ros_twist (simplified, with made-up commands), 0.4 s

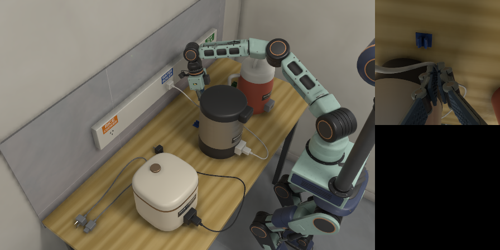R 581 24 87, -31 6 -95, 32 -93 -17, 3. Base. Camera -53 1076 1273, 39 -56 -73, -82 -57 1

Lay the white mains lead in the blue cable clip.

twist: {linear: {x: 0.040, y: 0.027, z: -0.021}, angular: {x: -0.14, y: -0.13, z: -0.59}}
gripper: {position: 0.000}
cmd_vel: {linear: {x: 0.000, y: 0.000}, angular: {z: 0.000}}
